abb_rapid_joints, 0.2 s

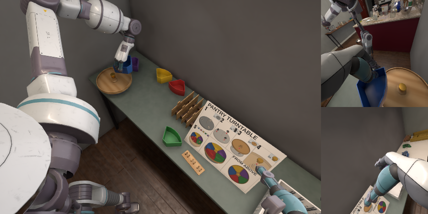R joints 73 38 -35 133 43 -93 113, 610 -46 586, 41 74 -54, 88 -48 1, 119, tips 21 -14 152, 30 130 154, 6 130 154. L joints 44 117 -74 94 133 -91 -132, 120 756 245, -25 6 -97, 24 97 0, 0, tips 21 -48 152, 32 -66 154, 8 -67 154. Torso joints 561. Base. Camera 303 -108 1024, 4 57 -82, 100 -9 -1
T_ROB_R: MoveAbsJ [72.7,37.7,-34.6,133.1,43.0,-92.9,112.9], vmax, fine, tool0;
T_ROB_R: g_MoveTo 119.0;
T_ROB_R: Set_thumb [21.3,-13.6,151.9];
T_ROB_R: Set_index [29.9,129.7,153.6];
T_ROB_R: Set_middle [5.8,130.3,154.5];
T_ROB_L: MoveAbsJ [43.8,117.4,-74.3,94.4,132.5,-90.9,-131.8], vmax, fine, tool0;
T_ROB_L: g_MoveTo 0.0;
T_ROB_L: Set_thumb [21.1,-48.4,152.5];
T_ROB_L: Set_index [32.5,-65.8,154.3];
T_ROB_L: Set_middle [7.8,-66.6,153.8];
Set_torso [560.5];
Set_base [0.0,0.0,0.0];

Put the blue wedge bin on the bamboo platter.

T_ROB_R: MoveAbsJ [72.8,37.7,-34.7,133.1,42.9,-93.0,112.9], vmax, fine, tool0;
T_ROB_R: Set_thumb [21.2,-13.5,151.9];
T_ROB_R: Set_index [30.0,129.5,153.6];
T_ROB_R: Set_middle [5.7,130.2,154.5];
T_ROB_L: MoveAbsJ [43.9,118.4,-78.1,92.4,127.9,-91.8,-141.6], vmax, fine, tool0;
T_ROB_L: Set_thumb [24.7,-74.3,141.3];
T_ROB_L: Set_index [29.8,-51.0,148.0];
T_ROB_L: Set_middle [7.3,-54.4,147.4];
